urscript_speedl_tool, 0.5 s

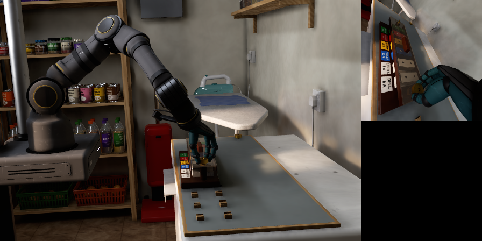R 46 312 1098, 0 100 0, 77 0 64, 19, tips 13 23 104, 20 55 105, 5 55 105. Base. Camera 399, -1 18 98, 100 4 0

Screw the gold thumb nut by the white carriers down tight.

speedl(in_tool([0.000, 0.000, -0.001, 0.00, 0.00, 0.32]), a=5)
rq_move(241)
set_thumb([0.000, 0.000, 0.000])
set_index([0.000, 0.000, 0.000])
set_middle([0.000, 0.000, 0.000])
set_base([0.000, 0.000, 0.000])
